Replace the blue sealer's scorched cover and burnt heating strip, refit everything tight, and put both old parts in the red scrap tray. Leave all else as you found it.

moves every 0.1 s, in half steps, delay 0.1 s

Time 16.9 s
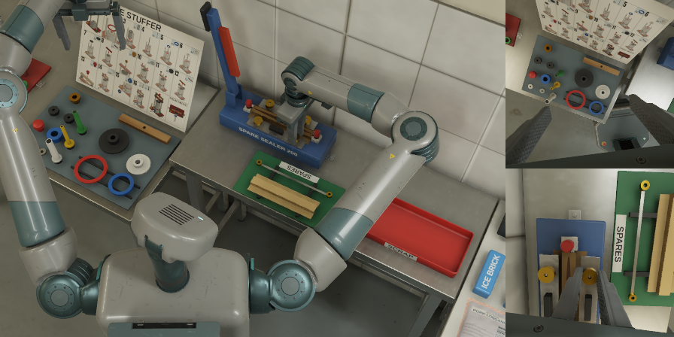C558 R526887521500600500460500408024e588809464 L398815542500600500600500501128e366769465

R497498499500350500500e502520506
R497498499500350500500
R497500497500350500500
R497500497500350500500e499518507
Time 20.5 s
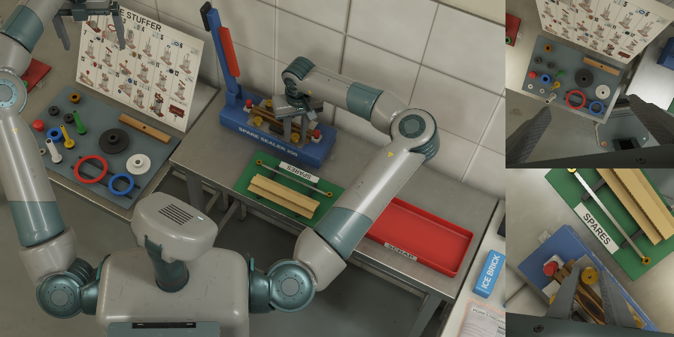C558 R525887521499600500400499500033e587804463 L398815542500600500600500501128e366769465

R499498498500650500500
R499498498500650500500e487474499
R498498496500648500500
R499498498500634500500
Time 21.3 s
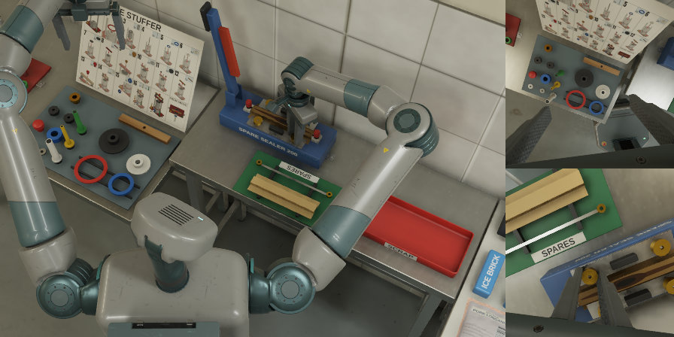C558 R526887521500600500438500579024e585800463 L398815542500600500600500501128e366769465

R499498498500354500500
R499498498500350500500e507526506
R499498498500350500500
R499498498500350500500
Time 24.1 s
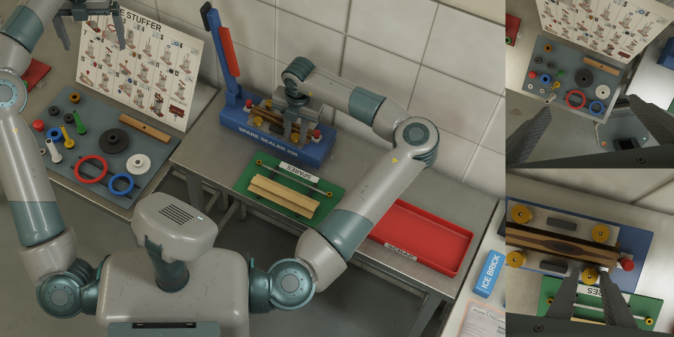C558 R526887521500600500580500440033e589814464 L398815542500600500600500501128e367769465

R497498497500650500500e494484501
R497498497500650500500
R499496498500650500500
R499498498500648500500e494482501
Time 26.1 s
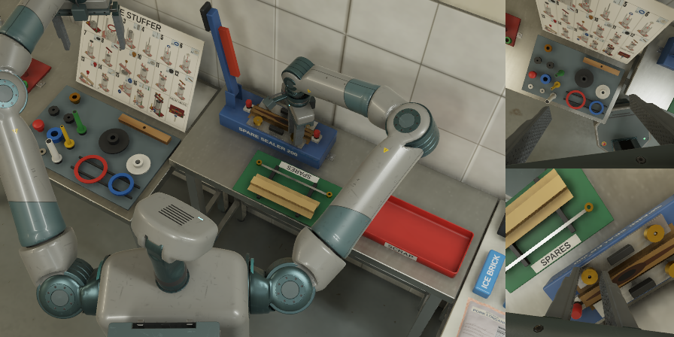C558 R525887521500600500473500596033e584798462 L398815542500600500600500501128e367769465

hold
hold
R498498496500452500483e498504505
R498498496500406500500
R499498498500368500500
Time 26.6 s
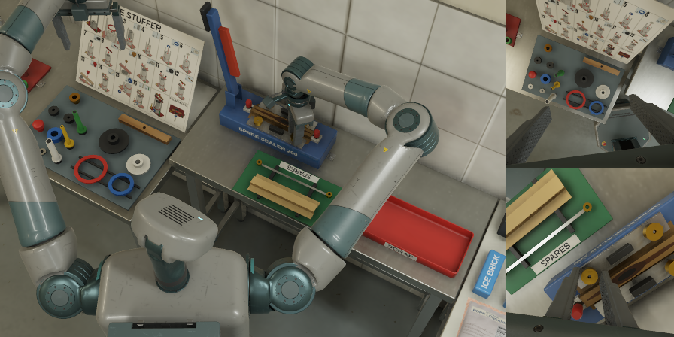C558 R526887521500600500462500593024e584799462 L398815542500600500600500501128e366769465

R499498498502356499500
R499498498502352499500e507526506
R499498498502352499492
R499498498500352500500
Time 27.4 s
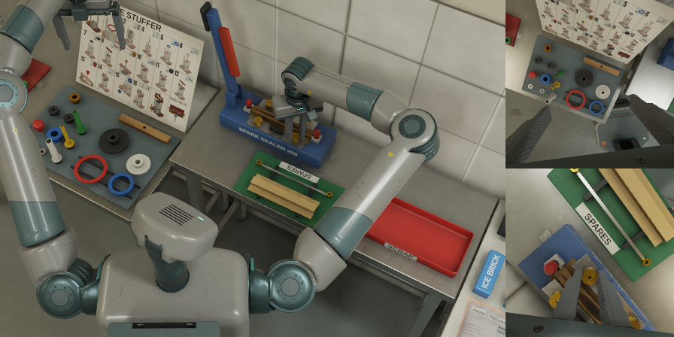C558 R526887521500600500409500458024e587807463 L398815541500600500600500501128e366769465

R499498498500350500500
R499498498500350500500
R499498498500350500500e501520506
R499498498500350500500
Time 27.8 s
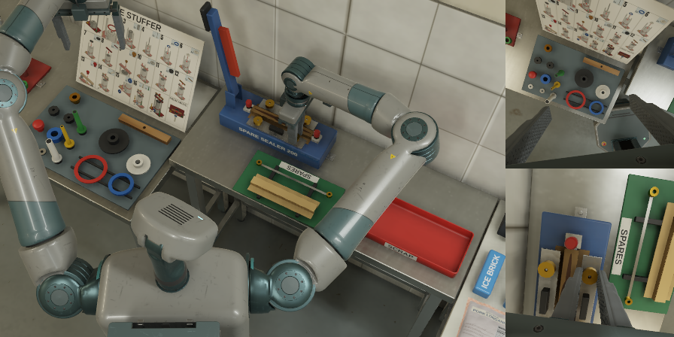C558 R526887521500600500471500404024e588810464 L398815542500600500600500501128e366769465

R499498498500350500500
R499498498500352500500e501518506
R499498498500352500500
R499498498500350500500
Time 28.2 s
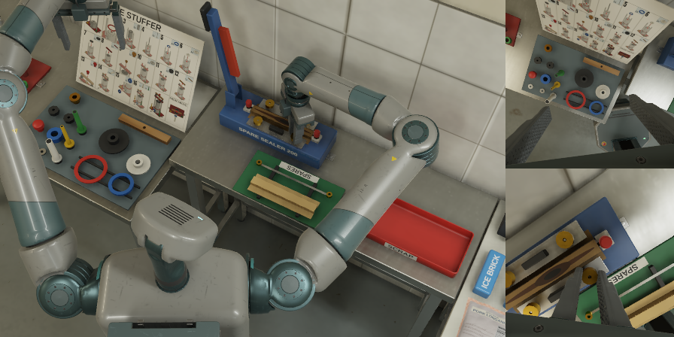C558 R526887521500600500551500414024e589813464 L398815542500600500600500501128e366769465

R499498498500350500500e502516504
R499498498500350500500
R499498498500350500500
R499498498500350500500e500514504
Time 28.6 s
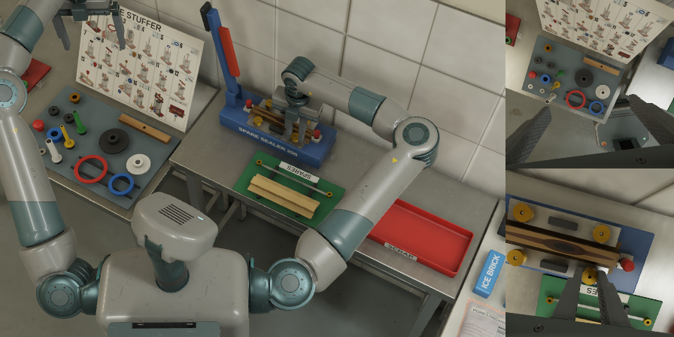C558 R526887521500600500598500480024e589816465 L398815542500600500600500501128e366769465

R499498498500366500500
R499498498500444500500
R499498498500534500510
R499498498500604500509e494490502
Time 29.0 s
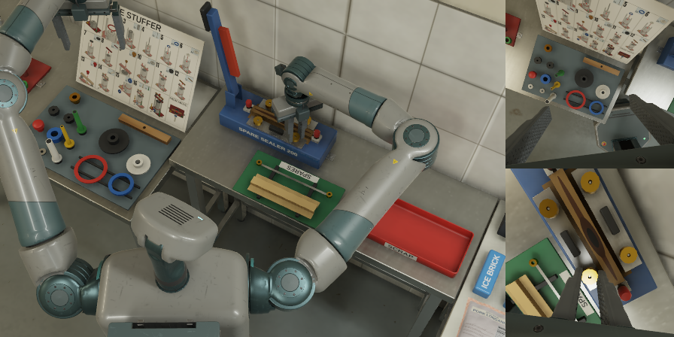C558 R526887521500600500592500538024e590817465 L398815541500600500600500501128e366769465

R499498498500636500500
R498498496500646500500
R497498497500648500500e496486500
R498498496500650500500
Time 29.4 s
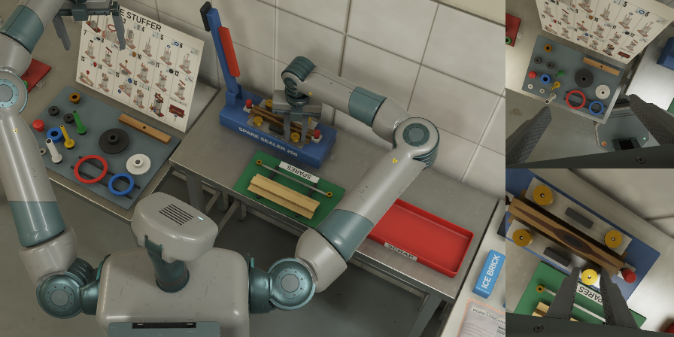C558 R526887521500600500595500468033e589815464 L398815542500600500600500501128e366769465

R499498498500650500500
R499498498500650500500e494484501
R499498498500648500500
R497496499502648499500
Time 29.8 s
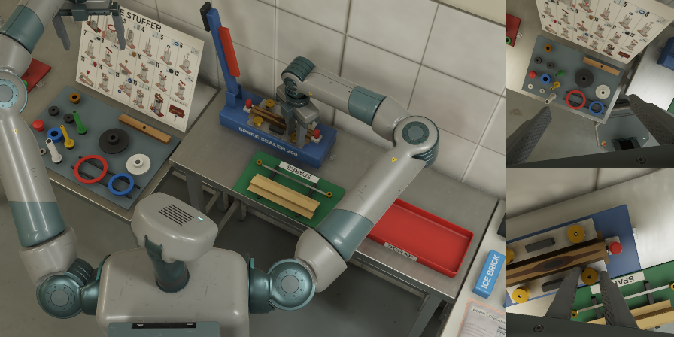C558 R526887521500600500539500408033e589812464 L398815542500600500600500501128e367769465

R499498498500650500500e492482501
R497498499500650500500
R499498498500650500500
R499498498500650500500e490480502
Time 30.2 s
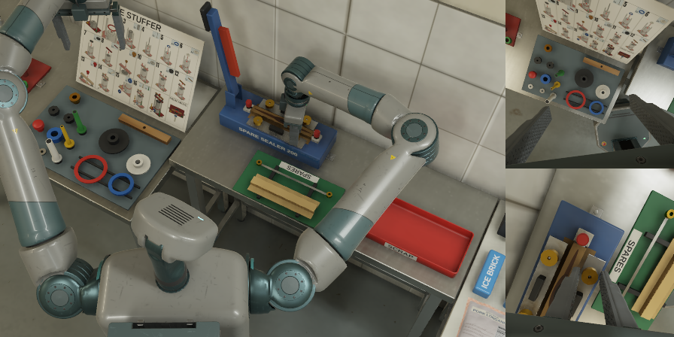C558 R525887521500600500459500409033e588809464 L398815542500600500600500501128e367769465

R499498498500650500500
R499496498502650499500
R498498496500648500500e489478500
R498498496500648500500
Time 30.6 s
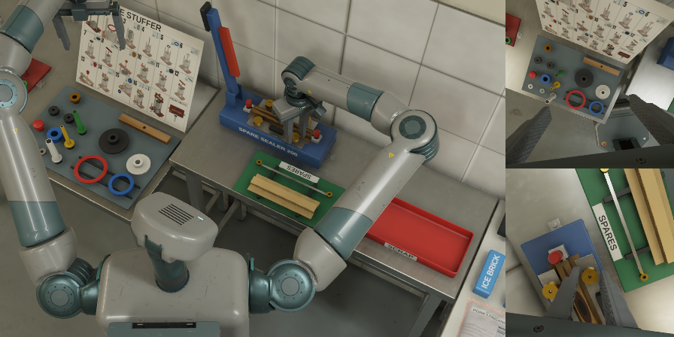C558 R526887521500600500405500470033e587806463 L398815542500600500600500501128e366769465

R499496498500650500500
R499498498500650500500
R499496498500650500500e486474502
R499498498500650500500
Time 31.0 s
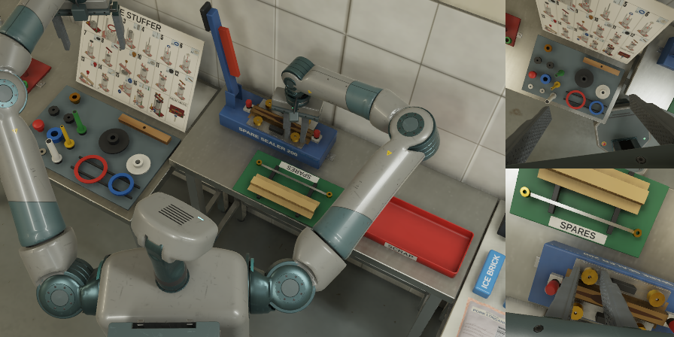C558 R526887521500600500413500550033e586802463 L398815542500600500600500501128e366769465

R499498498500634500500
R499498498500556500500
R499498498500466500483
R499498498500396500500e501520508
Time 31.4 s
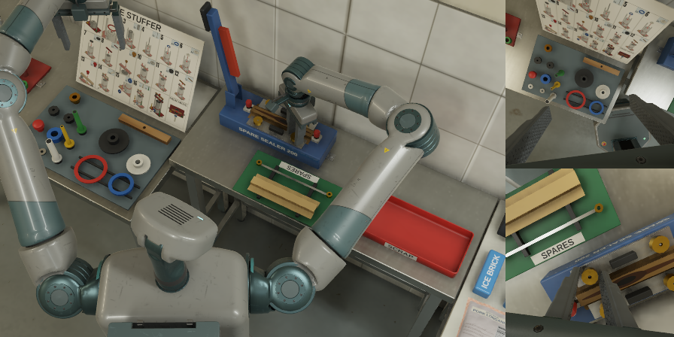C558 R525887521499600500456500590033e585800462 L398815541500600500600500501128e366769465

R499498498502364499500
R499498498502354499500
R499498498502352499500e505524507
R499498498500350500500
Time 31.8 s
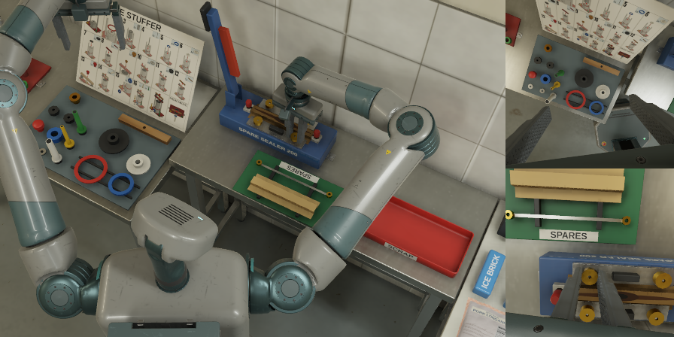C558 R526887521500600500408500539025e586803463 L398815542500600500600500501128e366769465

R499498498500350500500
R499498498500350500500e503524507
R499498498500350500500
R497498499500350500500
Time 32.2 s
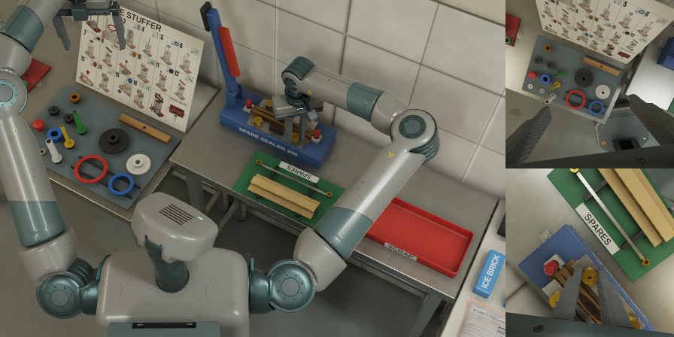C558 R526887521500600500409500458025e587807463 L398815542500600500600500501128e366769465

R497498499502350499500e501522508
R497498499500350500500
R497498499500350500500
R497498499500350500500e501518506
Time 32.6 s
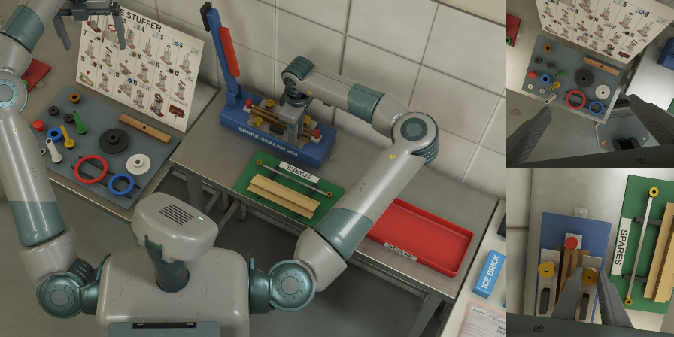C558 R526887521500600500471500404025e588810464 L398815541500600500600500501128e366769465

R497498499501350502500
R499498498501350502500
R499498498500352500500e503518503
R498498496500352500500
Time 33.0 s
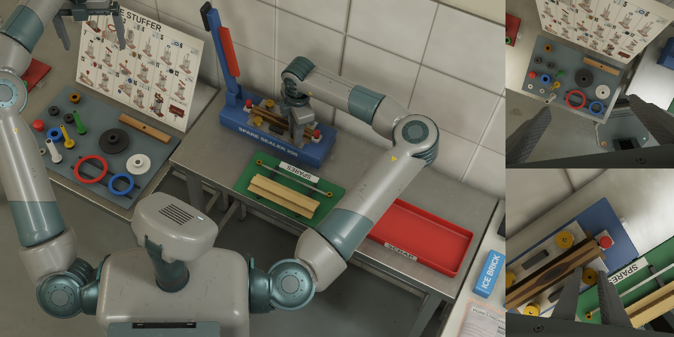C558 R526887521500600500551500414025e589813464 L398815542500600500600500501128e366769465

R498498496500350500500
R498498496500350500500e502516504
R498498496500350500500
R498500496500350500500
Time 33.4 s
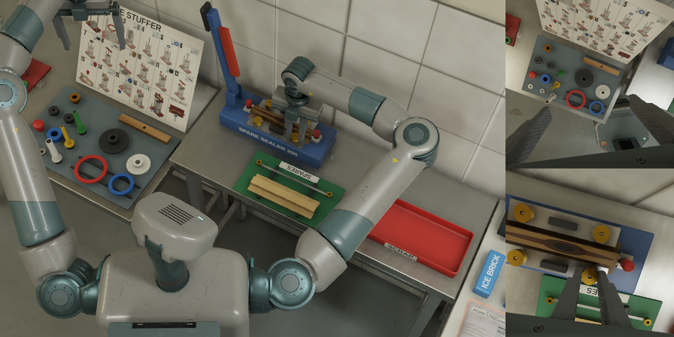C558 R526887521500600500598500480025e589816464 L398815542500600500600500501128e366769465

R498500496500358500500e500514504
R498500496500396500500
hold
hold
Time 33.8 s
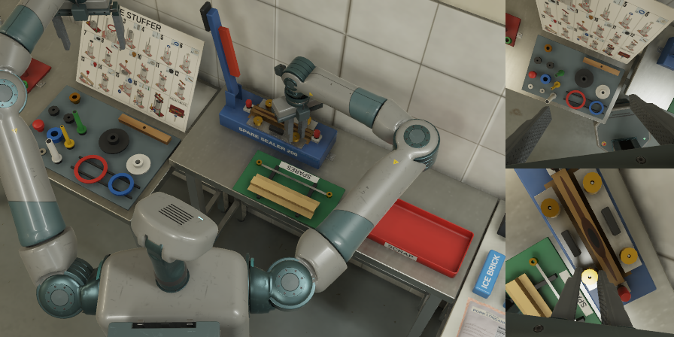C558 R525887521500600500587500549025e590817465 L398815541500600500600500501128e366769465

hold
hold
hold
R499500498500546500510
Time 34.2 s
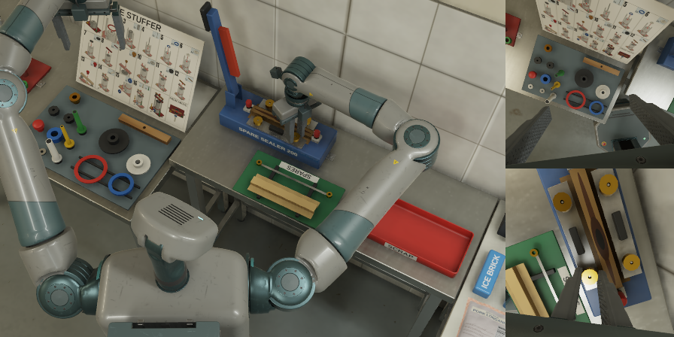C558 R525887521500600500584500554025e590817465 L398815542500600500600500501128e366769465

R499500498500592500508
R499498498500632500500e494488502
R499496498500646500500
R499496498500648500500
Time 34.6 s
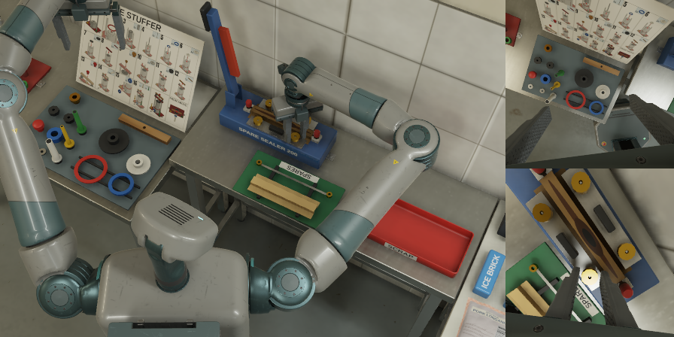C558 R526887521500600500600500509033e590816464 L398815542500600500600500501128e366769465

R499498498500648500500e494484501
R499498498500650500500
R499498498500650500500
R497496499500650500500e494484501
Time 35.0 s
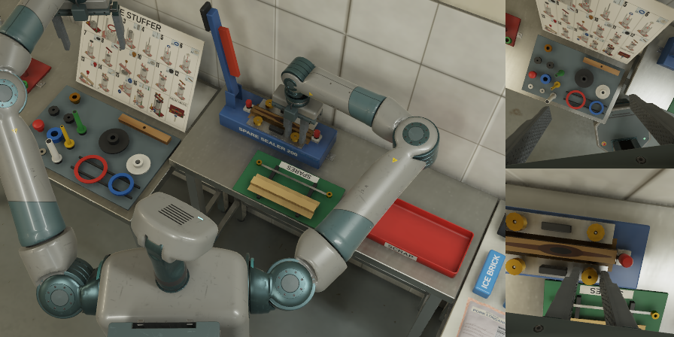C558 R526887521500600500573500432033e589813464 L398815542500600500600500501128e366769465

R498498496501650502500
R499496498500650500500
R499498498500648500500e494482501
R497498499500648500500
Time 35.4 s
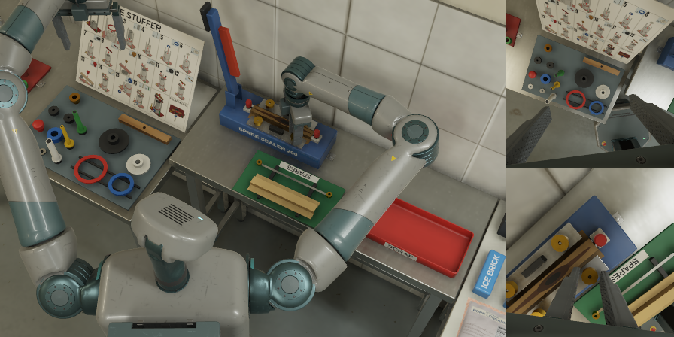C558 R526887521500600500499500400033e588811464 L398815541500600500600500501128e367769465

R497498499500648500500
R498498496500650500500e491480499
R499498498500650500500
R499498498502650499500
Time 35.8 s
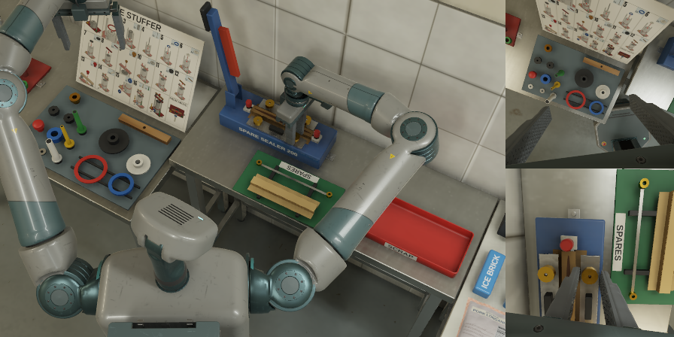C558 R525887521500600499425499433033e587807463 L398815542500600500600500501128e366769465

R499496498500650500500e489478500
R498498496500650500500
R499496498500650500500
R499498498500650500500e487476501
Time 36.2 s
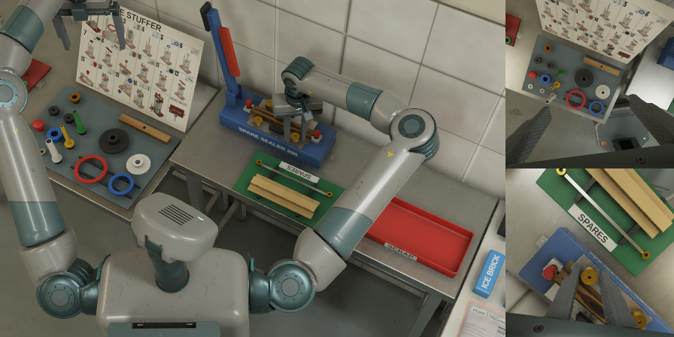C558 R525887521500600500401500511033e586804463 L398815542500600500600500501128e367769465

R499498498500650500500
R499498498500650500500
R499498498500634500500
R499496498500556500500
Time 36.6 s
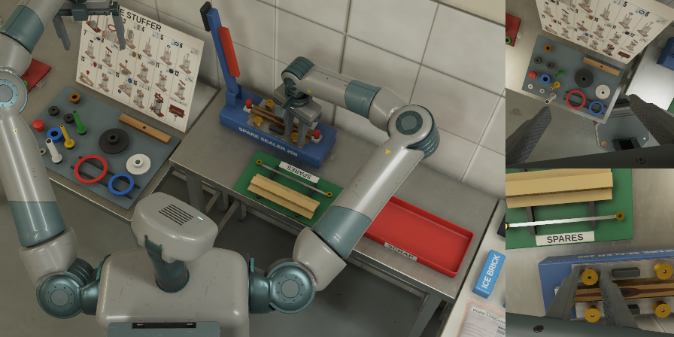C558 R525887521499600500441500581033e585800462 L398815542500600500600500501128e367769465

R499498498500466500483e498506505
R499498498500396500500
R499498498502364499500
R499498498502354499500e506528508
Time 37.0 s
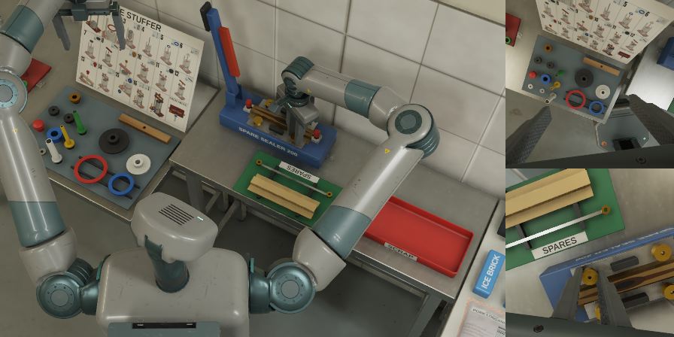C558 R525887521500600500431500572024e586802463 L398815541500600500600500501128e366769465

R499498498502350499492
R499498498500350500500e503522507
R499498498500350500500
R499498498500350500500
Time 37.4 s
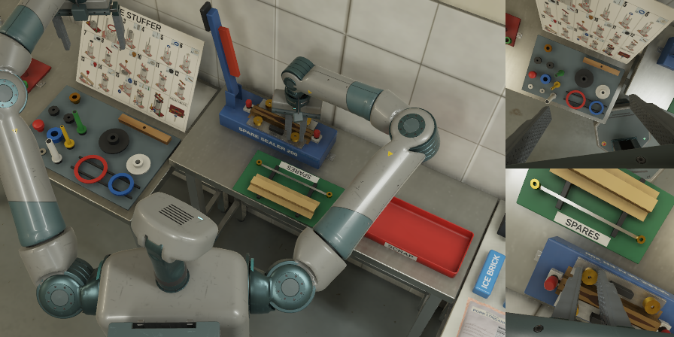C558 R526887521500600500400500498024e587805463 L398815542500600500600500501128e366769465

R499498498502350499500e503524507
R497498499500350500500
R497500499500350500500
R497500499500350500500e502520506
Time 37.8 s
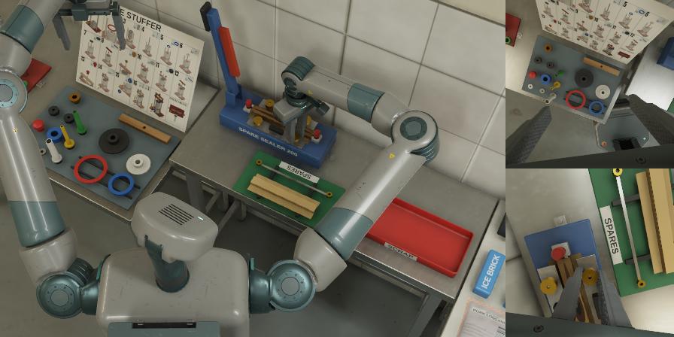C558 R526887521500600500434500424024e588809464 L398815542500600500600500501128e366769465

R497498499500350500500
R497500499500350500500
R497500499500352500500e501518506
R497500499501352502500
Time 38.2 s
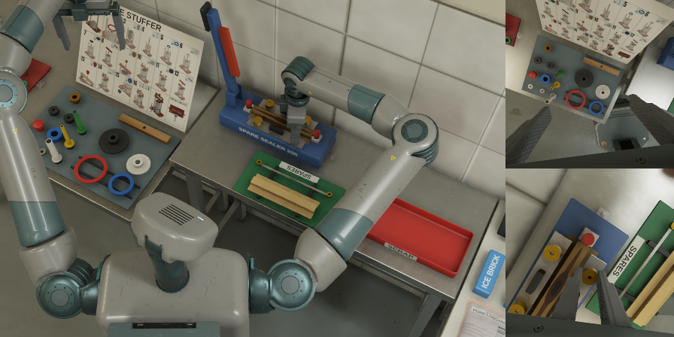C558 R526887521500600500512500401024e589812464 L398815542500600500600500501128e366769465

R497498497500350500500
R498498496500350500500e502516504
R498496496500350500500
R498494496500350500500
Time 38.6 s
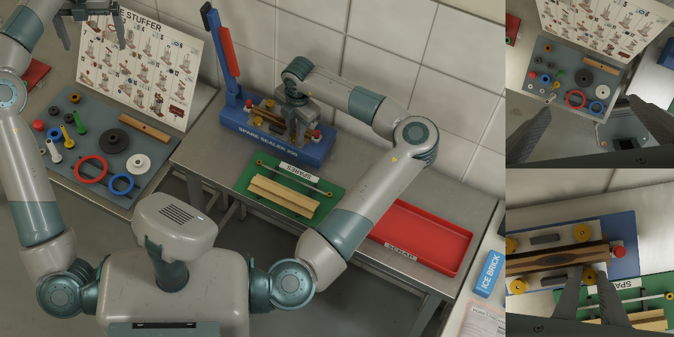C558 R526887521500600500582500442024e589814464 L398815542500600500600500501128e366769465

R499492498500350500500e500514504
R499492498500350500500e498512505
R499492498500358500500e498510505
R499494498500398500500
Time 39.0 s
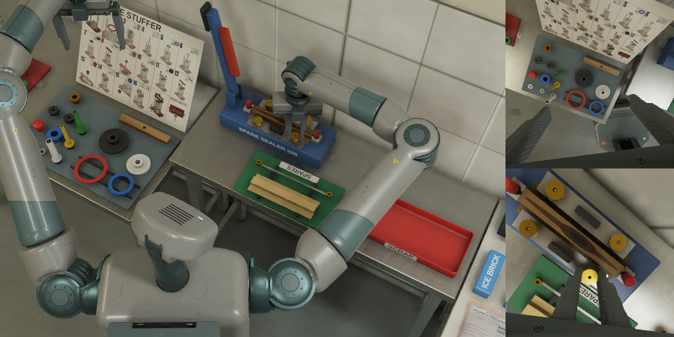C558 R525886521500600500598500522024e590816464 L398815542500600500600500501128e366769465

R499496498500442500500
hold
hold
hold
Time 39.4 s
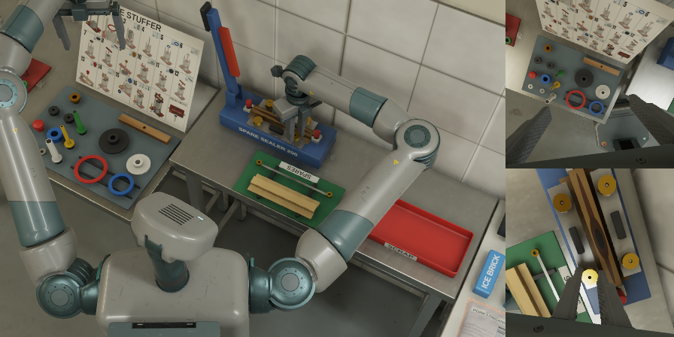C558 R526886521499600500584501554024e590817465 L398815542500600500600500501128e366769465

hold
R499494498
R499490498
R499484498
R498478496502504499500
